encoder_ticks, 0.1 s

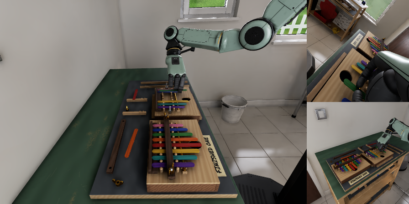R joints 20 25 67 32 -113 -120, 543 -72 84, 0 0 -100, -30 96 0, 1, tips 22 41 129, 24 69 131, 8 53 78, -13 50 69. Torso joints 797. Camera 431 629 434, 28 -82 -50, -95 -30 -3
2271,2334,2807,2409,766,685,1,22,41,129,24,69,131,8,53,78,-13,50,69,797

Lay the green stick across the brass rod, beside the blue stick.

2267,2343,2778,2396,776,663,0,23,45,127,25,66,129,8,53,79,-13,50,69,797
